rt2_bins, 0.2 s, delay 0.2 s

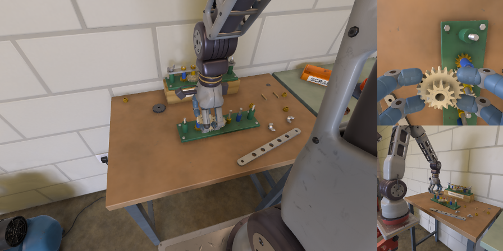R 662 17 91, 0 1 -100, 100 -1 0, 37, tips 18 -26 130, 18 26 130, -18 27 130, -18 -26 130. Base. Head -15 48. Camera 301 169 497, 65 -18 -74, -26 -97 0

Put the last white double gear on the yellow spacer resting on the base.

0 139 99 122 128 128 128 210 128 128 128 128 128 128 128 128 128 128 128 128 128 128 128 128 128
